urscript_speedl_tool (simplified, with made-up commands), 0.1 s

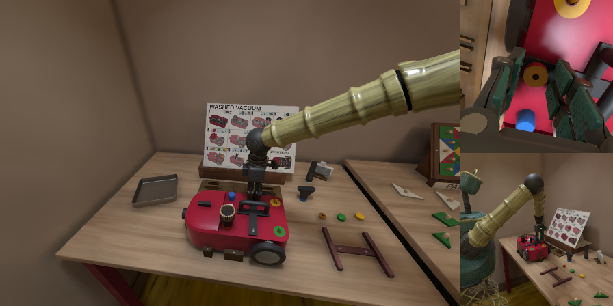R 95 471 468, 0 100 1, -10 1 -100, 38. Base. Camera 624, 0 52 85, 100 0 0

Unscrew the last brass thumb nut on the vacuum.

speedl(in_tool([0.000, 0.000, 0.000, 0.00, 0.00, 0.03]), a=5)
rq_move(216)
set_base([0.000, 0.000, 0.00])
